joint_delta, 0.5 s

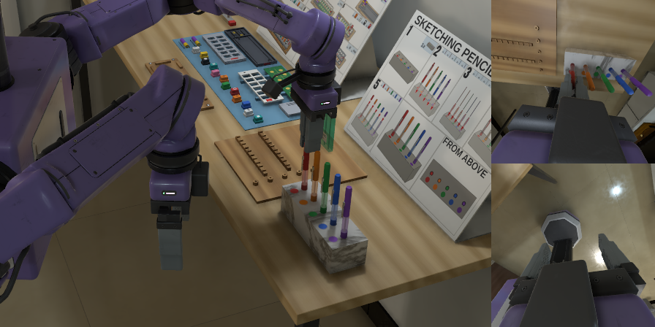R joints 155 59 55 130 -16 -110 96, 339 -202 246, 0 0 -100, 0 -100 0, 94. L joints 109 40 77 90 -40 -109 104, 543 181 158, 0 -1 -100, 35 -94 1, 10. Torso joints 650. Base. Camera 442 -1065 953, -1 83 -56, 100 2 2

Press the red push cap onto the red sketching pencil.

R502501500500502498501500 L508500501500511489475490 B500500500
